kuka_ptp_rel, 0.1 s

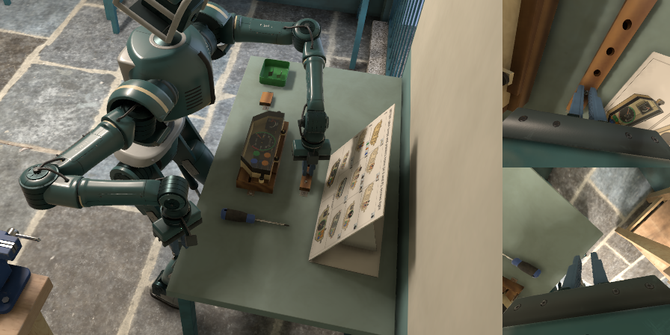R joints 79 107 -72 125 -83 94 -133, 268 -453 151, 0 0 -100, -46 -89 0, 19. L joints 95 13 -111 85 -83 70 4, 470 19 29, 0 -1 -100, 91 41 0, 10. Torso joints 381. Base. Camera 668 -1096 1256, -22 64 -74, 93 35 3

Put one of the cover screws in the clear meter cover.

L: PTP_REL {A1 -0.09, A2 0.01, A3 -0.01, A4 -0.07, A5 -0.01, A6 -0.05, A7 -0.04}
L: GRIP(7.1)
